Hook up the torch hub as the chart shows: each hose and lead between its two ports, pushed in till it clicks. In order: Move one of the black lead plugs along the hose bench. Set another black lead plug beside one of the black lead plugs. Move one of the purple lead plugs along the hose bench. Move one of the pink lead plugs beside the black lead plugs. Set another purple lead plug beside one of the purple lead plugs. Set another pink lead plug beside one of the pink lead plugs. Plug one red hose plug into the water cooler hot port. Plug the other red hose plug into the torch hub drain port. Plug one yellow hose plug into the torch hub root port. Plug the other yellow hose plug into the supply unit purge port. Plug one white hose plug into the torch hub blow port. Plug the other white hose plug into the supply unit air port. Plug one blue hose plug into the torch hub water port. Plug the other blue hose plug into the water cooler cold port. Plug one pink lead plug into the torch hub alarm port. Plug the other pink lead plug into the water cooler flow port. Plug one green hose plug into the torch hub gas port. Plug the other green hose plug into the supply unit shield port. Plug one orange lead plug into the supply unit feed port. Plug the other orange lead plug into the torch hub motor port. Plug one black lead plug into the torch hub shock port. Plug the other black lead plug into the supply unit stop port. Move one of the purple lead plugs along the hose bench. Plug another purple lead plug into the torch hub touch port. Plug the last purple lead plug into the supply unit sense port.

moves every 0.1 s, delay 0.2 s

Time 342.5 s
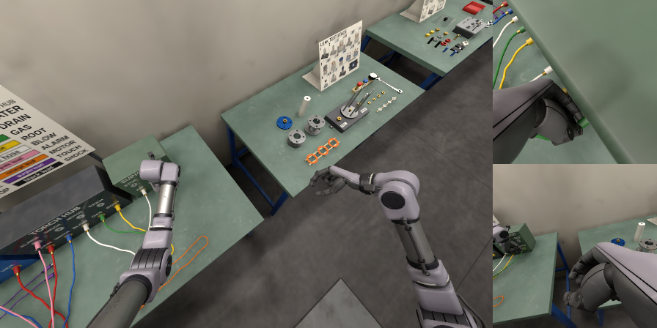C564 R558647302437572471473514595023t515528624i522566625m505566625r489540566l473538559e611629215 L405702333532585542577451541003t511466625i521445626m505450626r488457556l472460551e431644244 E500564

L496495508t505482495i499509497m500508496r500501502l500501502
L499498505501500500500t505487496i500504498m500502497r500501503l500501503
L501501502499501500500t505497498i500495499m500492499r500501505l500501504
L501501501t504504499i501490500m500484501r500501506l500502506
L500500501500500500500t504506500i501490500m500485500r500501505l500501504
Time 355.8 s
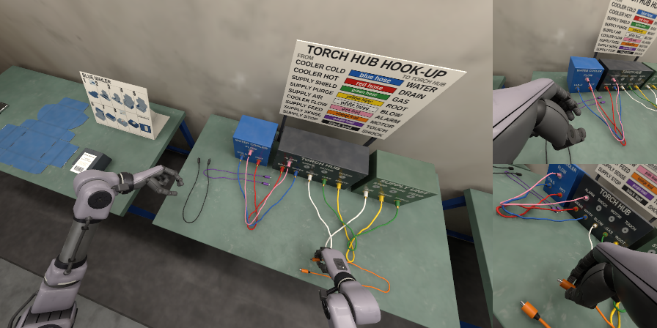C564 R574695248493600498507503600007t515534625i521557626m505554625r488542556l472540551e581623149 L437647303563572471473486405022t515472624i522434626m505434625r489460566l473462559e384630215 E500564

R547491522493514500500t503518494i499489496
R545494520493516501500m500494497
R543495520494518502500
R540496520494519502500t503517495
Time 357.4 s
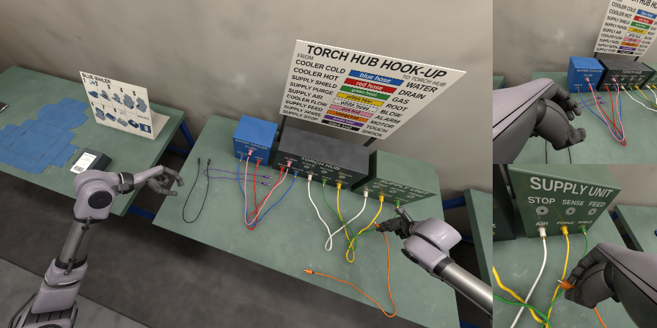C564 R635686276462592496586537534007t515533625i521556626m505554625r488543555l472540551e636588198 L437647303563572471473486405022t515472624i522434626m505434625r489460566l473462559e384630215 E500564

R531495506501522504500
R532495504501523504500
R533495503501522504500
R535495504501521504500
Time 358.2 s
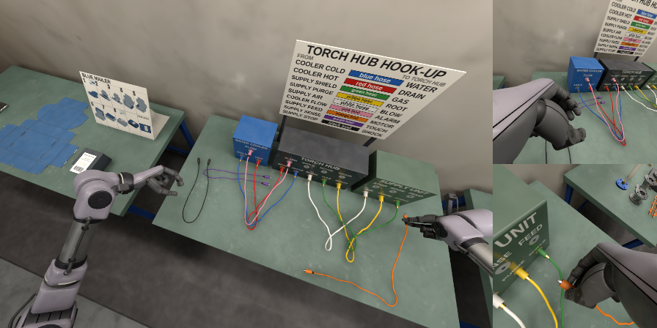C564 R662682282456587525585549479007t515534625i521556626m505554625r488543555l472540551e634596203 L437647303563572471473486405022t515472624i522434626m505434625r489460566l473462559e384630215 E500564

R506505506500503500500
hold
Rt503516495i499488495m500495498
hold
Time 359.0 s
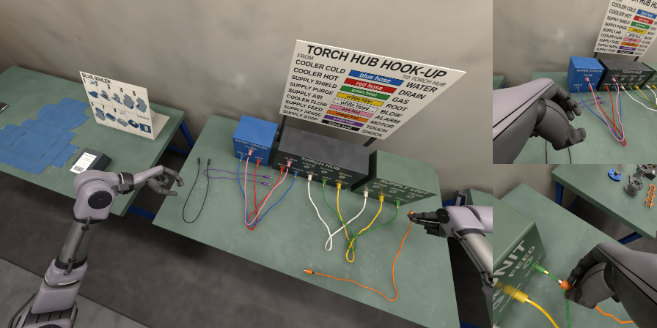C564 R667684285457586528582550473007t515533625i521556626m505554625r488543555l472540551e630607207 L437647303563572471473486405022t515472624i522434626m505434625r489460566l473462559e384630215 E500564

R508499522498498501500
R507499521498499500500
R505500518
R505501514
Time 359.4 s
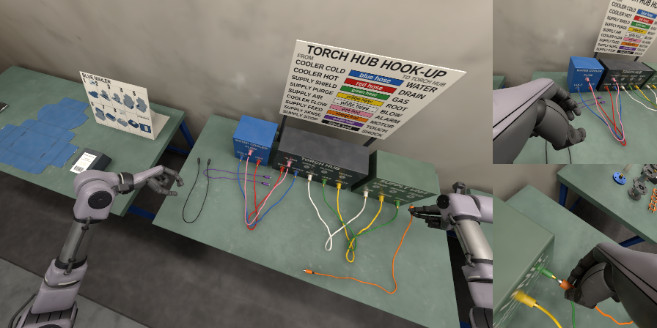C564 R670684292455586525582551474007t515533625i521556626m505554625r488543555l472540551e623615221 L437647303563572471473486405022t515472624i522434626m505434625r489460566l473462559e384630215 E500564

R504500511
R502500509
R501499507500500500500
hold
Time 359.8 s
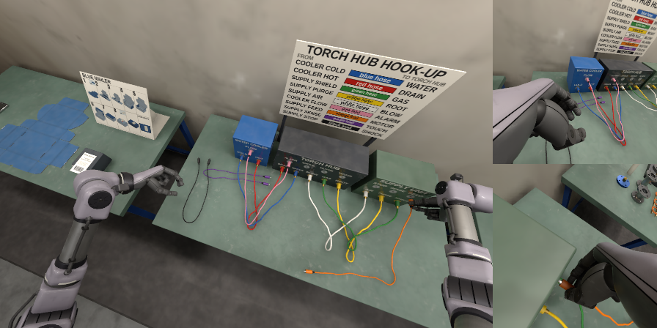C564 R672684298455586524582550473007t515533625i521556626m505554625r488543555l472540551e619617230 L437647303563572471473486405022t515472624i522434626m505434625r489460566l473462559e384630215 E500564

R501499503
hold
hold
hold
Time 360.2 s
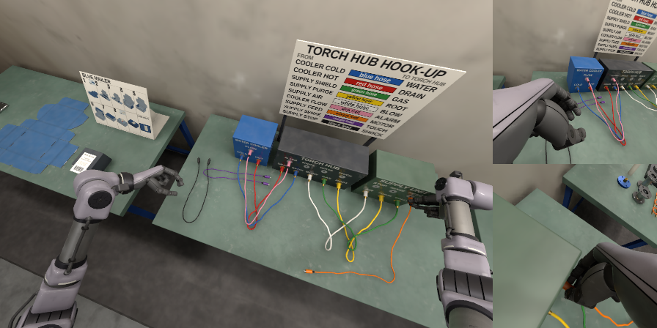C564 R672684299455586524582550473006t515534625i521556625m505553625r488543555l472540551e619617232 L437647303563572471473485405022t515472624i522434626m505434625r489460566l473462559e384630215 E500564

R501499504t502520493i499486494m500494497r500500501
R501498506501500499500t504531487i498481491m500489494l500499501
R501497507t506537482i498478489m500485492
R501497508502499500500t506537482i498477489m500485491
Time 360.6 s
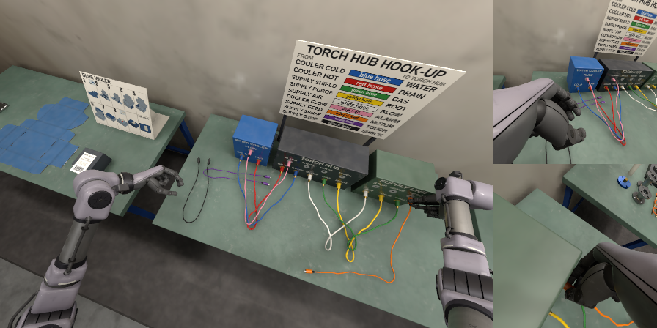C564 R672684300455586524582550473006t515534625i521555625m505554625r488543556l472540551e618617233 L437647303563572471473485405022t515472624i522434626m505434625r489460566l473462559e384630215 E500564

R501497508l500501500
R500497509502500499500i498477488m500484490r500500499l500501499
R499496509
R499496508502500500500
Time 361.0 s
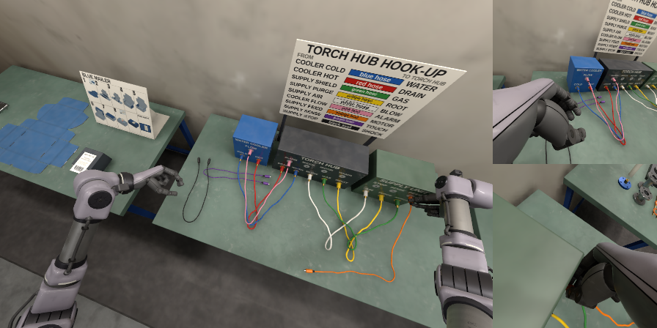C564 R672684300456586524583550474004t514536625i521555625m505554625r488543556l472540551e618617234 L437647303563572471473485405022t515472624i522434626m505434625r489460566l473462559e384630215 E500564

R499497507
hold
hold
hold
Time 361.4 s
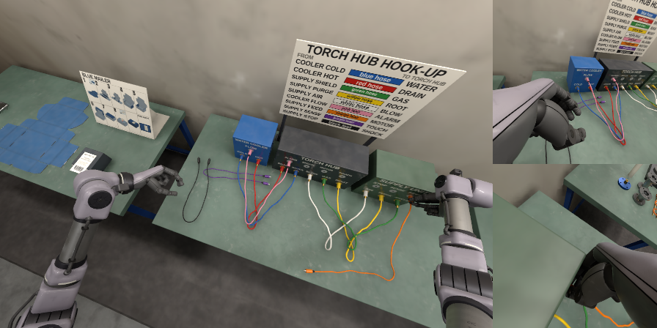C564 R672683301456586524583550474004t515536624i521556626m505554625r488543555l472540551e618617234 L437647303563572471473485405022t515472624i522434626m505434625r489460566l473462559e384630215 E500564

R500500503501500500500t503518494i499487495m500491496
R501501500500500500500t499500500i500499500m500499500
Rt500499500i500501500m500501500
R500501500
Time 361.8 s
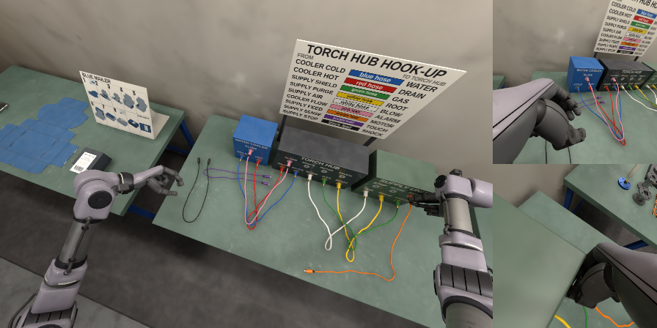C564 R673683301456586524583550473006t515535625i521556626m505554626r488543555l472540551e618617234 L437647303563572471473486405022t515472624i522434626m505434625r489460566l473462559e384630215 E500564

R500500499t500501499i500501499m500501499
R500498496t500500499i500501500m500502500
R497492482t500497499i500505500m500506500r500500501
R492488468t500493500i501507500m500510500r500498505l500499504
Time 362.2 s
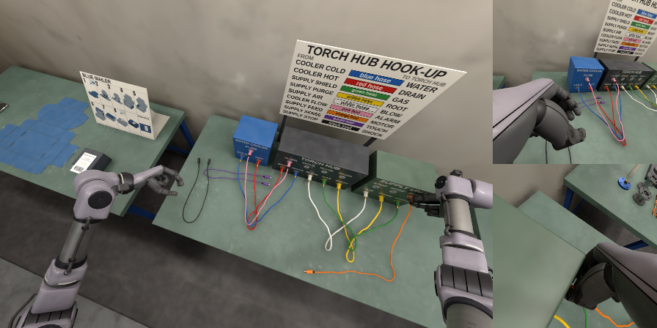C564 R673683300456586524583550473009t515533624i521558625m505556625r488543555l472540551e619617232 L437647303563572471473486405022t515472624i522434626m505434625r489460566l473462559e384630215 E500564

R491488465t500494500i501507500r500497506
R493490471t500497500i500504500r500498507l500499504
R495491476500500500500r500499506l500499504
R496491475r500500504l500499504
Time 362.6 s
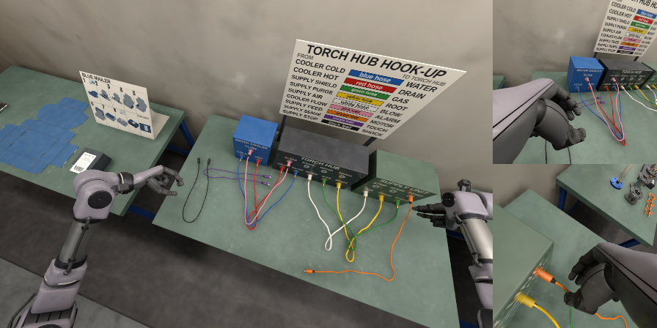C564 R670679288456587524583549473023t515527624i522566626m505565625r489540562l472539555e630606211 L437647303563572471473486405022t515472624i522434626m505434625r489460566l473462559e384630215 E500564

R486494478498496501500l500499504
R471499485495491504500t500501500l500499502
R459508487493487506500e507455519
R458515483492486506500e502487505
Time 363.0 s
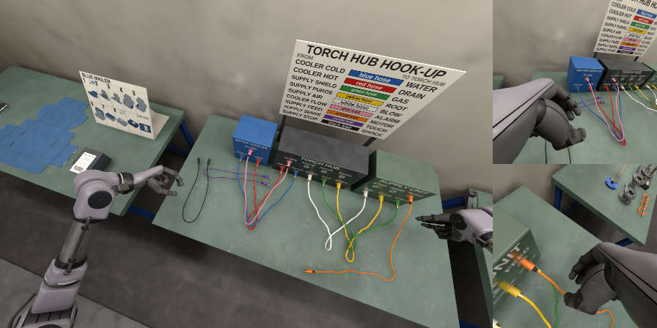C564 R663677279454587519584549477023t515528624i522566626m505566625r489540565l473538559e639580208 L437647303563572471473486405022t515472624i522434626m505434625r489460566l473462559e384630215 E500564

R462516480493485505500r500500501e500501498
R461517480495483505500e499511489
R461516484497482505500e495528478
R459517488498482505500e490545470
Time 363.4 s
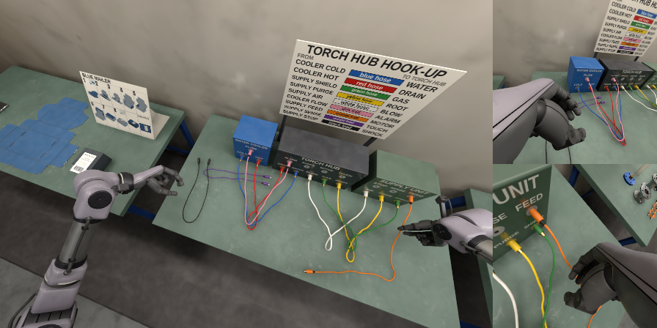C564 R646683270446584499584553491023t515528624i522566626m505566625r489540566l473538559e639577208 L437647303563572471473486405022t515472624i522434626m505434625r489460566l473462559e384630215 E500564

R458516492500481504500e486549472
R457515496502481503500e482548475
R457514498503480503500
R456513498504480502500
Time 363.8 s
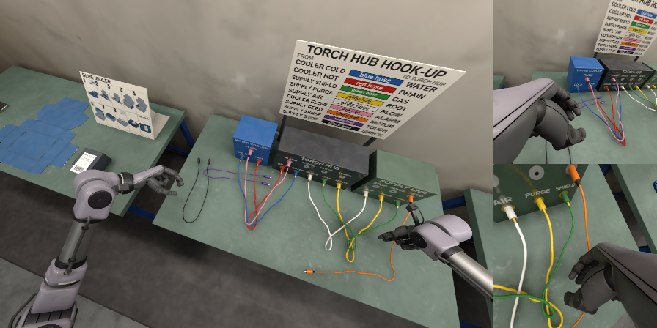C564 R626691266444581482580558516023t515528624i522566626m505566625r489540566l473538559e633596196 L437647303563572471473486405022t515472624i522434626m505434625r489460566l473462559e384630215 E500564

R456511497506481502500
R457511494507481502500
R458510491507481502500
R458509489508481501500
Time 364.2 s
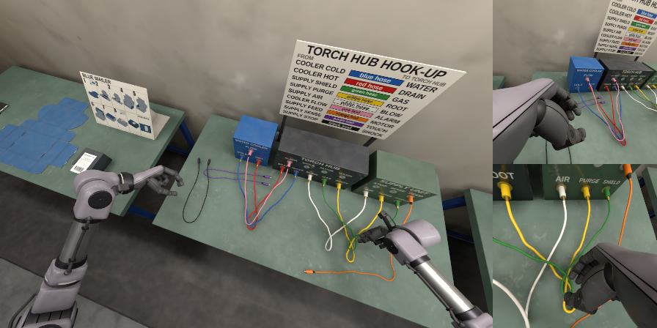C564 R610695264448582474571558540023t515528624i522566626m505566625r489540566l473538559e623613187 L437647303563572471473486405022t515472624i522434626m505434625r489460566l473462559e384630215 E500564

R459508487509481501500
R462506484510482501500
R463505481511481500500
R465504478512482500500
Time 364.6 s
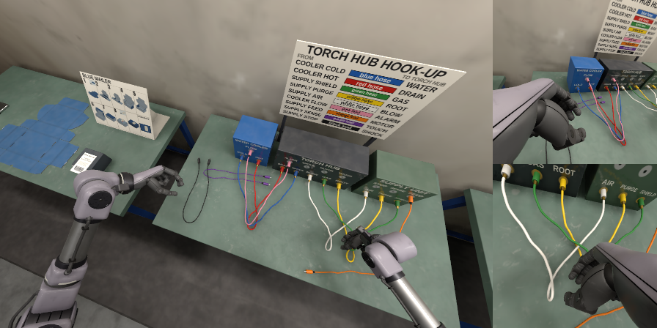C564 R593698259455585471556552565023t515528624i522566626m505566625r489540566l473538559e610623176 L437647303563572471473486405022t515472624i522434626m505434625r489460566l473462559e384630215 E500564

R466502477512483499500
R469499476513483498500
R471498476514483497500
R475497476514484495500
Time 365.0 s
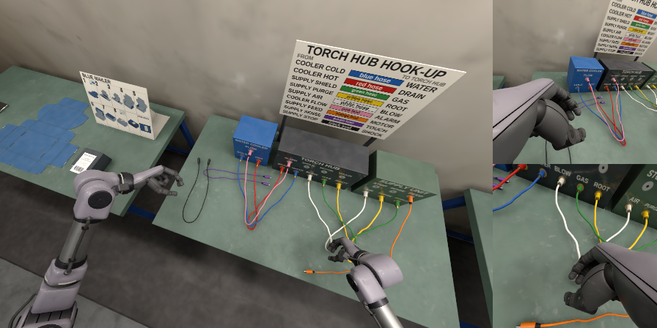C564 R579699249464590476537537585023t515528624i522566626m505566625r489540566l473538559e595625160 L437647303563572471473486405022t515472624i522434626m505434625r489460566l473462559e384630215 E500564

R478496476515484493500
R480496477515485491500
R484500479515486489500
R488508483513489488500
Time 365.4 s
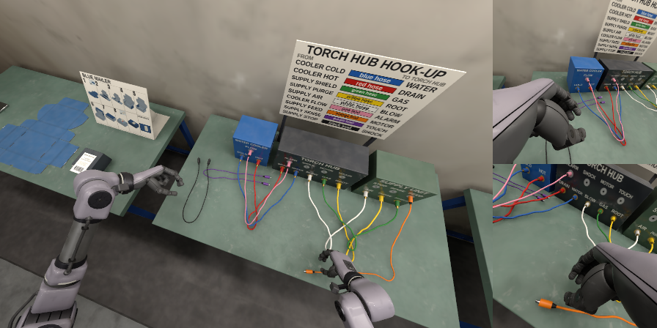C564 R570697240479597490518514597023t515528624i522566626m505566625r489540566l473538559e576620144 L437647303563572471473486405022t515472624i522434626m505434625r489460566l473462559e384630215 E500564

R492514487509492490500
R496517493505496495500
R499514497502498498500
R500507500
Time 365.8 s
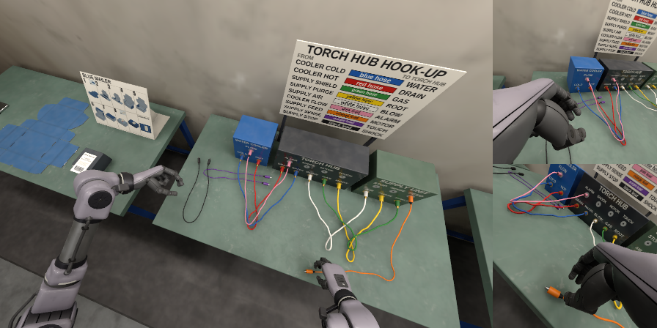C564 R567702235493600502506499600023t515528624i522566626m505566625r489540566l473538559e560617139 L437647303563572471473486405022t515472624i522434626m505434625r489460566l473462559e384630215 E500564

hold
hold
hold
R498507500
R495513500
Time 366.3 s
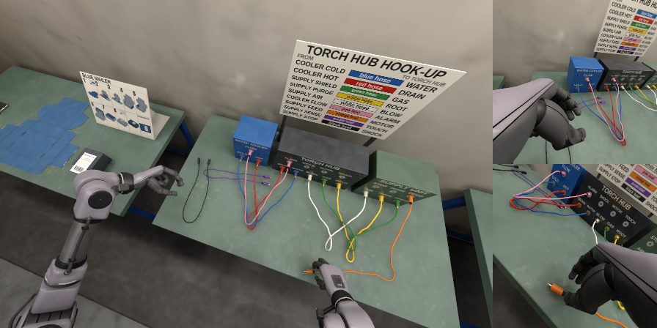C564 R567704235493600502506498600023t515528624i522566626m505566625r489540566l473538559e560618139 L437647303563572471473486405022t515472624i522434626m505434625r489460566l473462559e384630215 E500564

R493517500
R494518500
R496515500
R499510500
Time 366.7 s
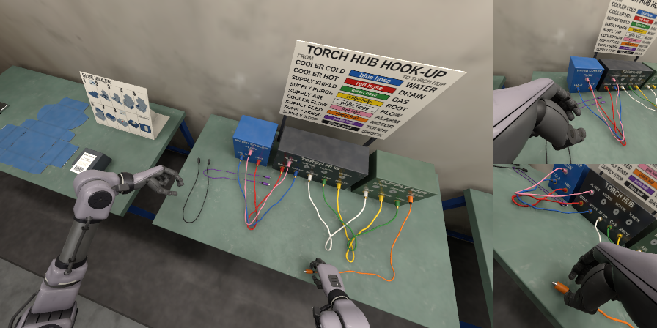C564 R565711235493600502506499600023t515528624i522566626m505566625r489540566l473538559e555622142 L437647303563572471473486405022t515472624i522434626m505434625r489460566l473462559e384630215 E500564

hold
R501502500
hold
hold
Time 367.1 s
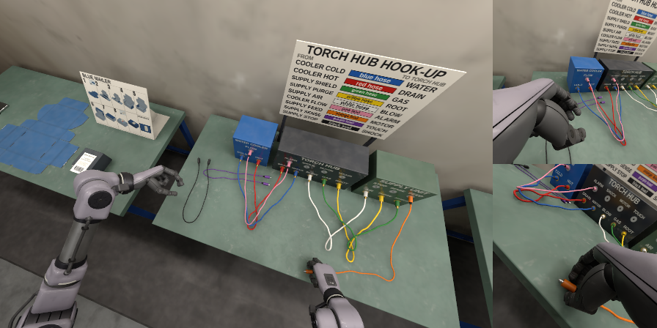C564 R564713235493600502506498600022t515528624i522566626m505565625r489540566l473538559e555623143 L437647303563572471473486405022t515472624i522434626m505434625r489460566l473462559e384630215 E500564

Rt500502501i500496500m500498501
R500501499t500504501i499494500m500496501
Rt500505500
Rt500507500i499494500m500494500
Rt500508499i499494499m500494499
Ri499493500
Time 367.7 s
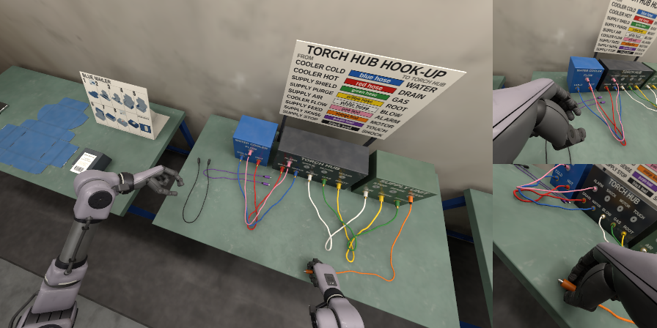C564 R564713235493600502506498600015t515531625i522560626m505562626r489540566l473538559e555623142 L437647303563572471473486405022t515472624i522434626m505434625r489460566l473462559e384630215 E500564

Rt500501499i500499499m500495500
Rt501510497i500494498m500497499r500500499
Rt502524491i499488495m500491496r500500497l500500498
Rt504537483i499482492m500486492
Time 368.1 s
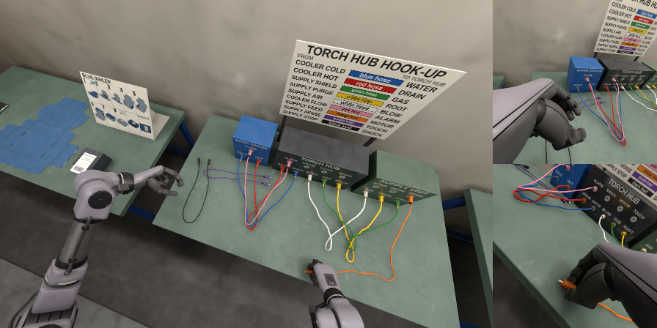C564 R564713235493600502506498600009t515533625i521558626m505557625r489540566l473538559e555623142 L437647303563572471473486405022t515472624i522434626m505434625r489460566l473462559e384630215 E500564

R500501499t505538481i498480491m500484491r500500497l500500497
Ri498479490r500500497
Rr500500497l500500498
Rr500500497l500500498
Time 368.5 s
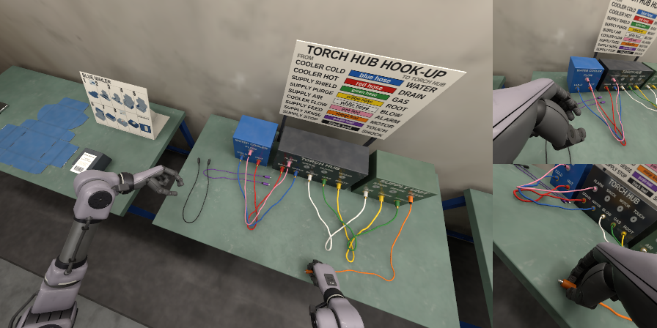C564 R564713235493600502506498600006t514536624i521557626m505557625r489540563l473538557e555623142 L437647303563572471473486405022t515472624i522434626m505434625r489460566l473462559e384630215 E500564

Rr500500497l500500498
hold
R500495501t505531486i499482493m500486493r500501497l500501498
R500485502t505526489i499485494m500488494l500501498
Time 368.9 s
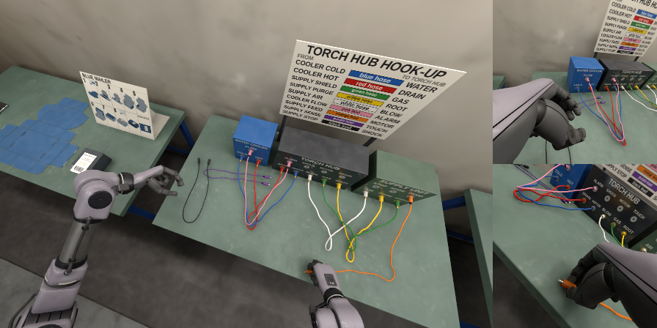C564 R564713235493600502506498600006t514536624i521557626m505557625r489540559l473538554e555623142 L437647303563572471473486405022t515472624i522434626m505434625r489460566l473462559e384630215 E500564

R502473510500502501500t505523491i499486495m500490495
R505462521500505501500t504521492i499487495m500491495r500501499l500501498
R507456532499508502500t503519493i499488496m500492496r500502499
R507460537498511503500t503518494i499488495l500501499
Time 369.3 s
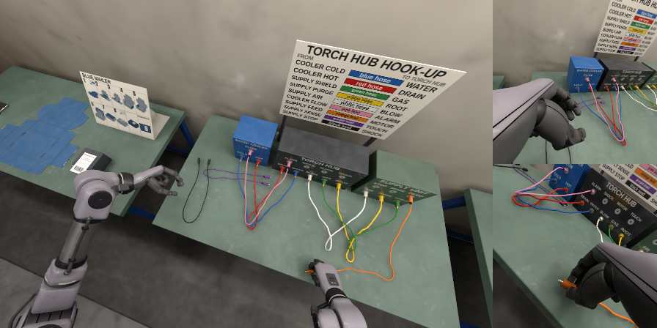C564 R565705238492600502508499600007t515536624i521558626m505557625r488541557l473539552e556621142 L437647303563572471473486405022t515472624i522434626m505434625r489460566l473462559e384630215 E500564

R508466539497515503500t503517494m500493496l500501500
R508470540497517503500i499489496m500493497
R507474537496519503500t503517494m500494497
R507478535495520504500
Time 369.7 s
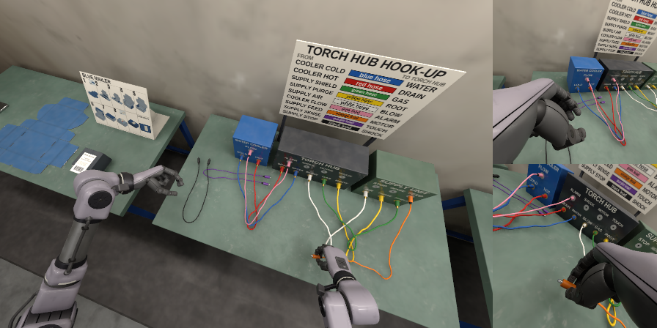C564 R568687255488599501529503596007t515535625i521558626m505556625r488543556l472540551e557631151 L437647303563572471473486405022t515472624i522434626m505434625r489460566l473462559e384630215 E500564

R507482534495521504500t503516495
R508486534495522504500
R507490532495522504500
R507493531494522504500t502516495i499490496
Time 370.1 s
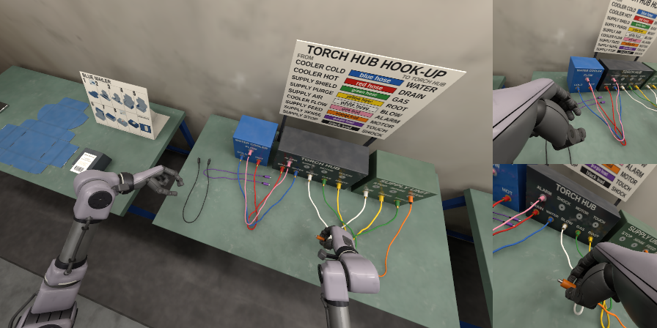C564 R571679269481598499556512582007t515535625i521558626m505557625r488543556l472540551e553644171 L437647303563572472473486405022t515472624i522434626m505434625r489460566l473462559e384630215 E500564

R508496530494523504500
R508498529495523505500
R508500527495523506500
R508502527496524506500
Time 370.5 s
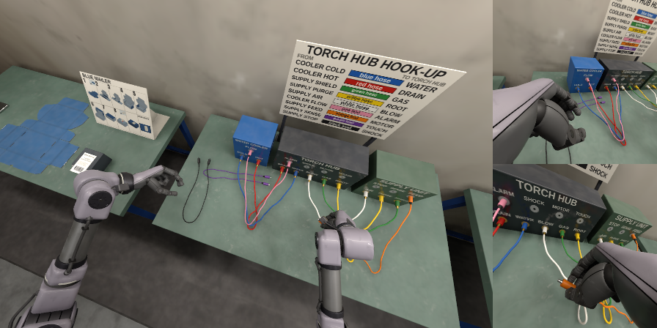C564 R574677281475597498576521561007t515535625i521558626m505557625r488543556l472540551e554651192 L437647303563572472473486405022t515472624i522434626m505434625r489460566l473462559e384630215 E500564

R507503525497523506500
R507504524497523507500
R507505524497524507500
R507505524498524507500
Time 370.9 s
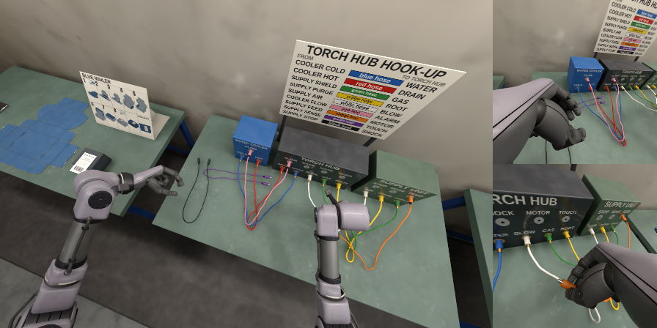C564 R576678292465594503590532531007t515535625i521558626m505557625r488543556l472540551e558652208 L437647303563572471473486405022t515472624i522434626m505434625r489460566l473462559e384630215 E500564

R505507524499523507500
R505508524500523507500
R504508523501522506500
R503508522501520505500
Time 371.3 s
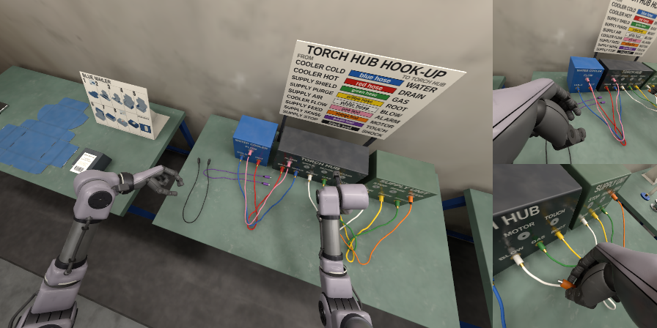C564 R579681304458589516590544494007t515535625i521557626m505557625r488543556l472540551e562651220 L437647303563572471473486405022t515472624i522434626m505434625r489460566l473462559e384630215 E500564

R502507519501516504500
R502505514501510503500
R501503508501505502500
R500501504
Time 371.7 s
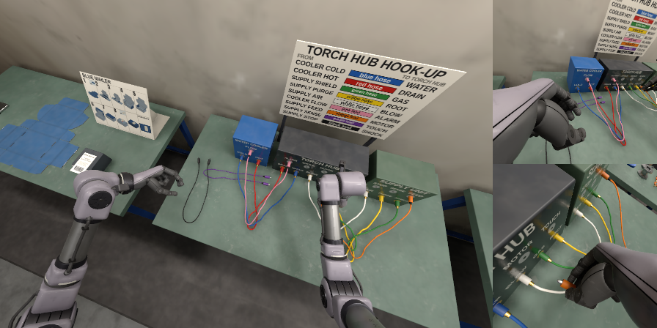C564 R580684312457586528583549474007t515535625i521557626m505557625r488543556l472540551e563650227 L437647303563572471473486405022t515472624i522434626m505434625r489460566l473462559e384630215 E500564

hold
hold
hold
R503501506501497500500
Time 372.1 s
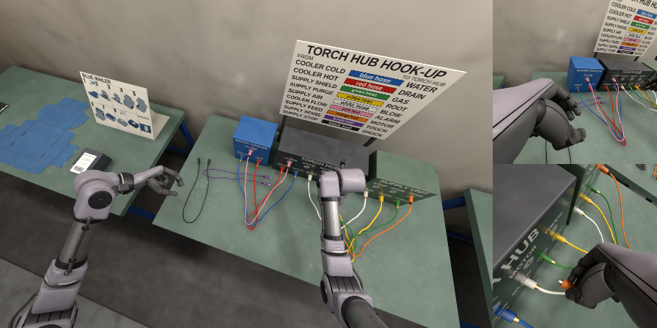C564 R580684313457586529582550473007t515535625i521557626m505557625r488543556l472540551e563649228 L437647303563572471473486405022t515472624i522434626m505434625r489460566l473462559e384630215 E500564

R507501513501493499500
R509499519501490499500
R510499521501490500500
R509500521501494500500
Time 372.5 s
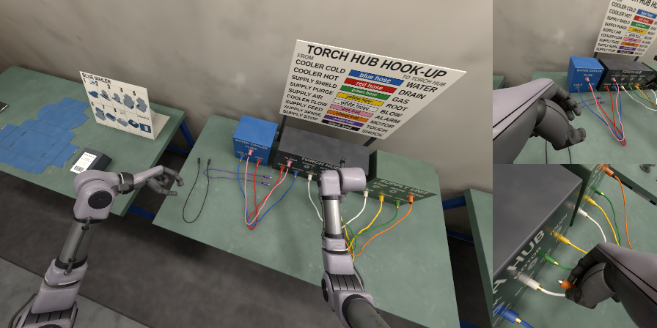C564 R582684318455586526585550481007t515535625i521557626m505556625r488543556l472540551e565648231 L437647303563572471473486405022t515472624i522434626m505434625r489460566l473462559e384630215 E500564

R507500519501497500500
R504500514
R504500510
R503499508
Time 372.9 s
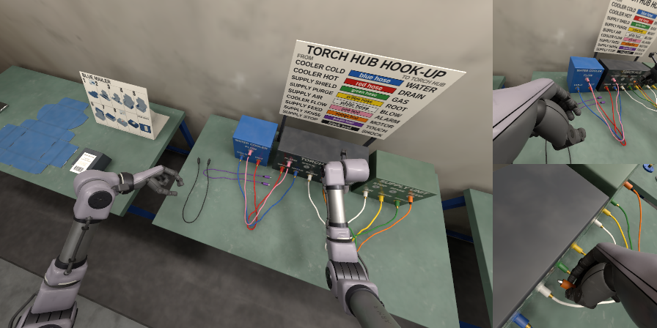C564 R585684325453585524585550487007t515535625i521557626m505556625r488543556l472540551e568646238 L437647303563572471473486405022t515472624i522434626m505434625r489460566l473462559e384630215 E500564

R502499506501500499500
R501499504
hold
hold
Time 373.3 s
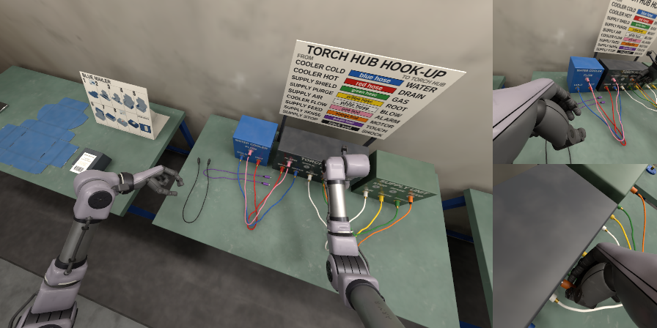C564 R586684328454586524586550487007t515535625i521558626m505557625r488543556l472540551e568645240 L437647303563572471473485405022t515472624i522434626m505434625r489460566l473462559e384630215 E500564

hold
hold
R500498504t504519493i499488496m500493497
R501498506t505530487i499482493m500488494r500500501
R501497508t506537481i498478490m500484491
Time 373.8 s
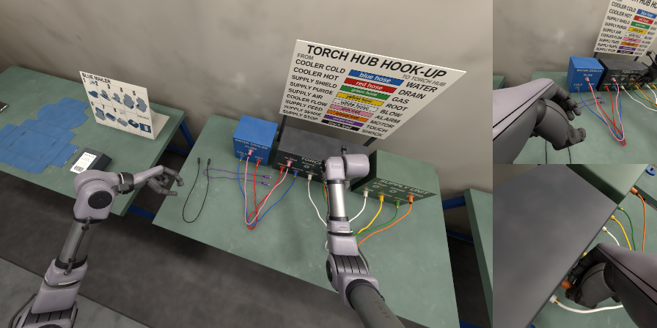C564 R586684328454586524586550487007t515535625i521558626m505557625r488543556l472540551e568645241 L437647303563572471473485405022t515472624i522434626m505434625r489460566l473462559e384630215 E500564

R501496509502500500500t507537481
R500496509
R500495510503500500500r500500499
hold
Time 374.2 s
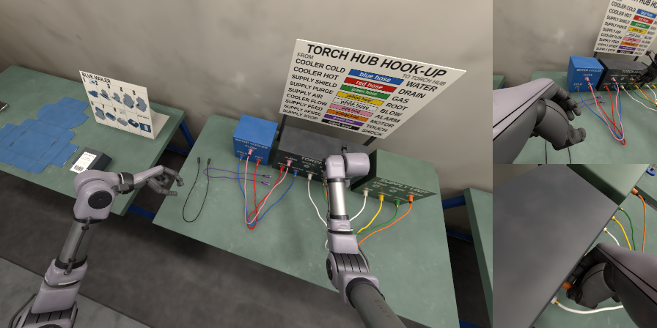C564 R587684329454586524586550487006t513536624i521557626m505557625r488543556l472540551e568644242 L437647302563572471473485405022t515472624i522434626m505434625r489460566l473462559e384630215 E500564

R499494510t506536481i498480491m500483491
hold
R499495511
hold
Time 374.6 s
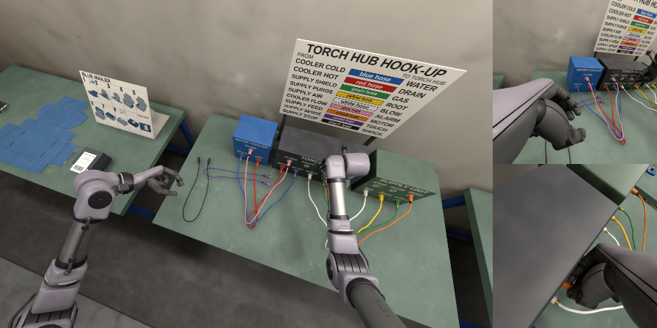C564 R587684329454586524586550487006t513537624i521558626m505557625r488543556l472540551e568644242 L437647302563572471473485405022t515472624i522434626m505434625r489460566l473462559e384630215 E500564

hold
R496495510
R495495511
R494494511
